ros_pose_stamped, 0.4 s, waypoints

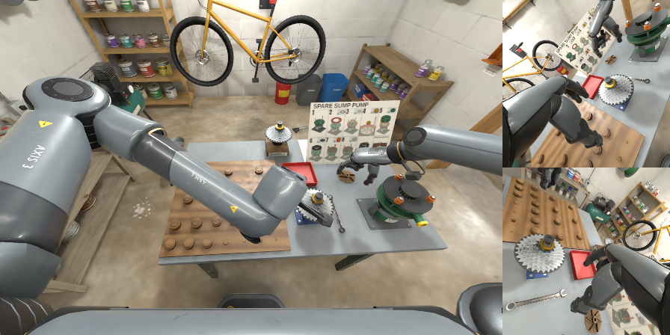R 504 -357 208, 0 -1 -100, 61 79 -1, 50, tips 16 1 124, 28 91 125, 6 44 75, -13 40 66. L 379 -112 254, 0 0 -100, -89 45 0, 78, tips 17 1 124, 28 -93 125, 6 -94 125, -13 -40 66. Base. Head 0 50. Camera 127 0 708, 64 0 -77, 0 -100 0
right_pose: {position: {x: 0.5038, y: -0.3574, z: 0.2079}, orientation: {x: -0.320, y: -0.947, z: 0.004, w: 0.000}}
right_gripper: {position: 0.0499}
right_thumb: {thumb_x: 0.0164, thumb_y: 0.0012, thumb_z: 0.1239}
right_index: {index_x: 0.0276, index_y: 0.0912, index_z: 0.1251}
right_middle: {middle_x: 0.0056, middle_y: 0.0440, middle_z: 0.0747}
right_ring: {ring_x: -0.0131, ring_y: 0.0403, ring_z: 0.0664}
left_pose: {position: {x: 0.3790, y: -0.1122, z: 0.2544}, orientation: {x: -0.526, y: 0.850, z: 0.000, w: 0.002}}
left_gripper: {position: 0.0781}
left_thumb: {thumb_x: 0.0170, thumb_y: 0.0009, thumb_z: 0.1236}
left_index: {index_x: 0.0278, index_y: -0.0935, index_z: 0.1250}
left_middle: {middle_x: 0.0056, middle_y: -0.0940, middle_z: 0.1247}
left_ring: {ring_x: -0.0131, ring_y: -0.0402, ring_z: 0.0663}
base: {forward: 0.0000, left: 0.0000, turn_left: 0.000}
head: {pan: -0.001, tilt: 0.880}

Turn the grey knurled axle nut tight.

finished: true
